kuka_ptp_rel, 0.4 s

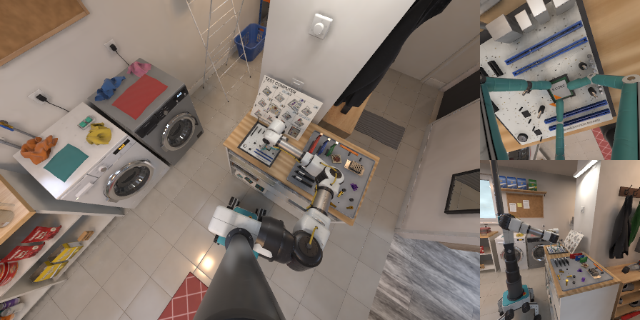R joints 69 20 -85 96 66 -87 -128, 576 13 8, 6 1 -100, -92 -38 -6, 34, tips 0 -24 167, 19 11 167, -21 12 167. Torso joints 421. Base. Camera 38 15 1060, 33 14 -93, 37 -93 0

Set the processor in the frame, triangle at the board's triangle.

GRIP(44.0)
SET_thumb({thumb_x 0.0, thumb_y -2.8, thumb_z 0.0})
SET_index({index_x 3.2, index_y 2.0, index_z 0.1})
SET_middle({middle_x -4.5, middle_y 2.8, middle_z -0.3})
